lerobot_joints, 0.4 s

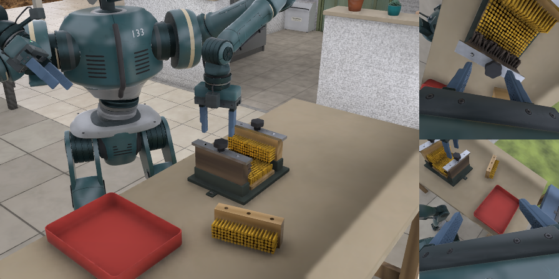R joints 61 67 -19 137 -77 82 -13, 350 -171 343, 44 59 -67, 90 -27 36, 110. L joints -47 134 48 122 -69 69 -161, 378 202 175, 0 0 -100, 67 74 0, 64. Torso joints 364. Base. Camera 1381 -186 674, -84 31 -44, 35 94 -1
{"right_j1.pos": 61.3, "right_j2.pos": 66.7, "right_j3.pos": -19.2, "right_j4.pos": 136.9, "right_j5.pos": -76.8, "right_j6.pos": 81.6, "right_j7.pos": -13.2, "right_grip.pos": 100, "left_j1.pos": -47.3, "left_j2.pos": 134.4, "left_j3.pos": 48.4, "left_j4.pos": 121.7, "left_j5.pos": -68.9, "left_j6.pos": 69.4, "left_j7.pos": -160.6, "left_grip.pos": 58, "t1.pos": 364.2, "forward.pos": 0.0, "left.pos": 0.0, "turn_left.pos": 0.0}

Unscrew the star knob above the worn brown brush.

{"right_j1.pos": 61.3, "right_j2.pos": 66.7, "right_j3.pos": -19.1, "right_j4.pos": 136.9, "right_j5.pos": -76.7, "right_j6.pos": 81.5, "right_j7.pos": -13.2, "right_grip.pos": 100, "left_j1.pos": -50.2, "left_j2.pos": 135.5, "left_j3.pos": 47.3, "left_j4.pos": 119.5, "left_j5.pos": -70.8, "left_j6.pos": 67.2, "left_j7.pos": -162.0, "left_grip.pos": 58, "t1.pos": 364.2, "forward.pos": -0.2, "left.pos": 0.0, "turn_left.pos": 0.0}
